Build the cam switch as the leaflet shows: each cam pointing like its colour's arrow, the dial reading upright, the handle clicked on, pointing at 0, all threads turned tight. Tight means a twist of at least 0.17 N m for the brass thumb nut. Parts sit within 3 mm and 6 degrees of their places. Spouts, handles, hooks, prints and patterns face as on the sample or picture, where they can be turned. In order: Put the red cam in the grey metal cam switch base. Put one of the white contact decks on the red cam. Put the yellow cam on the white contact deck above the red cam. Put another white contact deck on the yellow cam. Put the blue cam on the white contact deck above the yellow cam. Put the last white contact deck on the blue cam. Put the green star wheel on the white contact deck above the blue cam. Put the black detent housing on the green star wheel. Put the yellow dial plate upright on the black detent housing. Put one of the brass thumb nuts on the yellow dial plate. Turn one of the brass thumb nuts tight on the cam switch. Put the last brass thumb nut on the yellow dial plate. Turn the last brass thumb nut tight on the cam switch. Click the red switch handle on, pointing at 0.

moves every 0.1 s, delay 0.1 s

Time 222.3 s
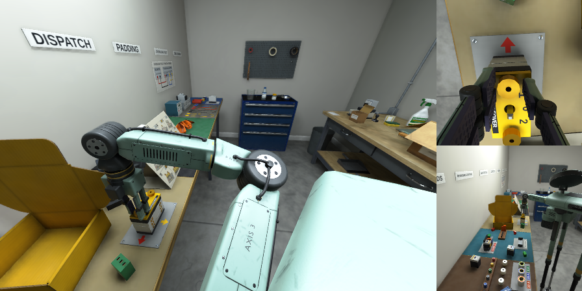C530 R437600323500600500400500505030e525559316

R500500500500491500500
R500500500500530500500e501486494
R500500500500548500500
R500500500500553500500e502477490
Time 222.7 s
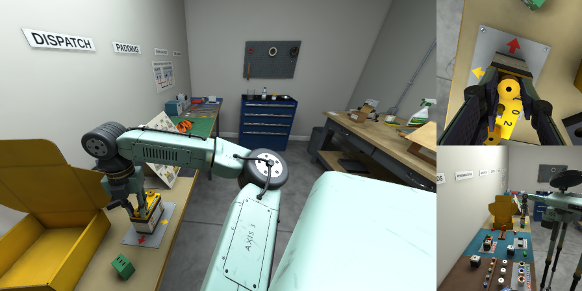C530 R437600323500600500401500489024e525556315

R500500500500554500500e500489495
R500500500500552500496
R499500500500551500500e499501501
R499500499500552500500
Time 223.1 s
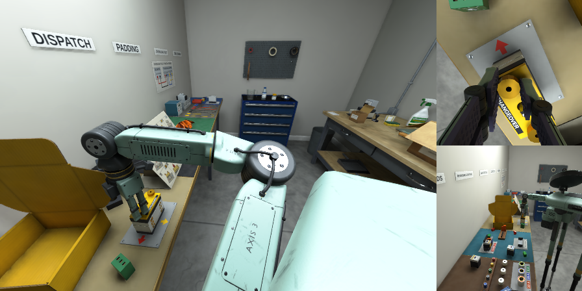C530 R437600323500600500429500570023e526550312

R499500499500552500500e500501501
R499500499500553500500
R499500500500552501500e500503501
R499500500500552501500
